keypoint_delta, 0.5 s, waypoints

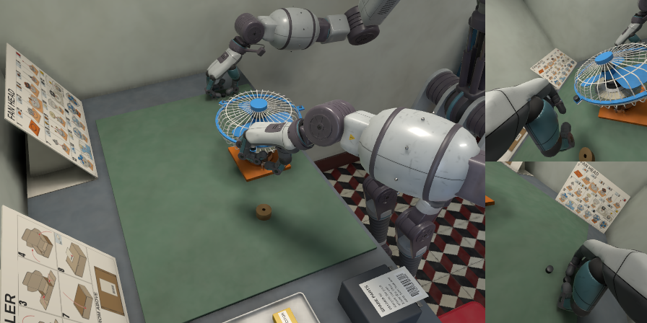R -87 835 1252, 1 100 -1, -92 1 -38, 7, tips 24 38 133, 27 77 135, 8 54 93. L 25 685 727, -19 98 9, 89 21 -41, 11, tips 24 -36 134, 26 -80 136, 9 -54 92. Base. Camera 844, -1 68 73, 100 2 0

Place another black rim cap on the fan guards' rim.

R500500500495500498505500502t500501499i500495499m500500500 L500500500496498502504500499t500500500i500500500m500500500 B500500500
